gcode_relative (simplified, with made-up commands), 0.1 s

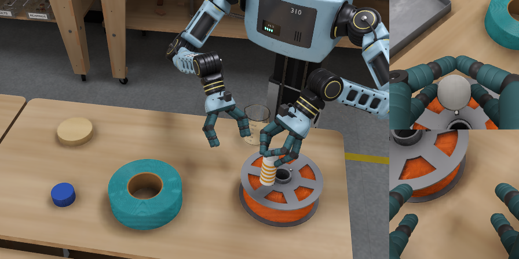R 523 44 131, 38 60 -70, 85 -53 0, 83, tips 19 -50 131, 19 49 131, -19 50 131, -19 -50 131. L 606 204 222, 68 -27 -68, -37 -93 0, 0, tips 19 8 127, 19 -5 126, -19 -24 132, -19 25 132. Base. Camera 1404 520 1089, -61 -41 -68, -56 83 -1

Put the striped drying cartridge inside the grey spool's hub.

T1 G91 G1 X-0.1 Y0.4 Z0.0 A0.0 B0.0 C0.0 S82.7
T2 G91 G1 X-14.8 Y3.1 Z-3.1 A0.0 B0.0 C0.0 S10.7
T2 M100 (thumb) 0.0 3.2 1.5
T2 M100 (index) 0.0 -5.4 1.9
T2 M100 (middle) 0.0 -5.5 2.5
T2 M100 (ring) 0.0 5.5 2.5
